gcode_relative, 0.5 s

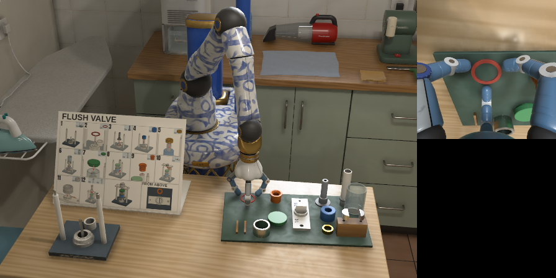R 359 214 12, 1 0 -100, 45 89 0, 53, tips 0 -35 136, 30 17 136, -30 17 136. Base. Camera 1836 309 1102, -85 -13 -51, -14 99 -1

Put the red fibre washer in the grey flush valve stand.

G91 G1 X-0.4 Y-0.3 Z-3.6 A0.0 B0.0 C0.0 S41.5
M100 (thumb) 0.0 3.7 -1.6
M100 (index) -4.8 -2.1 -2.5
M100 (middle) 4.1 -3.0 -2.7
